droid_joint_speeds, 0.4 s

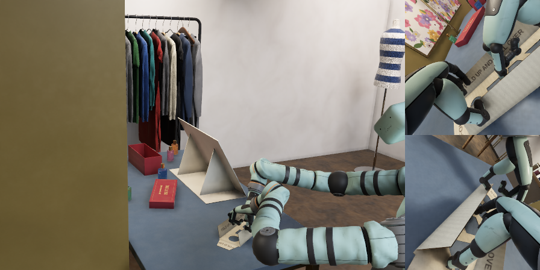R joints 80 26 -38 55 116 -98 -31, 628 -43 9, 1 -1 -100, -8 100 -1, 61, tips 13 -11 102, 13 88 104, 5 37 63. L joints 83 39 -63 97 63 -99 107, 624 54 32, 15 1 -99, -99 -3 -15, 21, tips 16 -17 89, 13 -66 91, 5 -37 63. Torso joints 140. Base. Camera 38 1166 707, 54 -80 -27, -82 -57 3

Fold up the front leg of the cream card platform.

[-0.01, 0.01, 0.00, 0.02, 0.00, 0.00, 0.01, 0.43, 0.000, 0.000, 0.000, 0.000, 0.000, 0.000, 0.000, 0.000, 0.000, 0.00, -0.01, 0.00, -0.03, -0.02, 0.03, -0.02, 0.65, 0.001, 0.006, 0.001, 0.000, 0.000, 0.000, 0.000, 0.000, 0.000, 0.000, 0.000, 0.000, 0.000]
